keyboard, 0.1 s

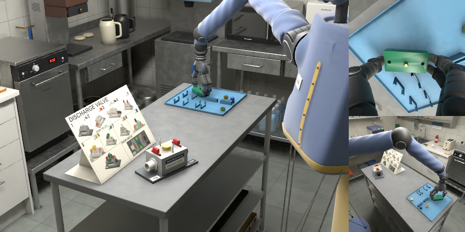R 133 988 2609, 0 100 0, 47 0 -88, 98, tips 0 -63 177, 15 58 178, -15 58 178. Base. Camera 1025, -1 40 91, 100 2 0

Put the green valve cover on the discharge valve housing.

> a1 r12 s9 x15
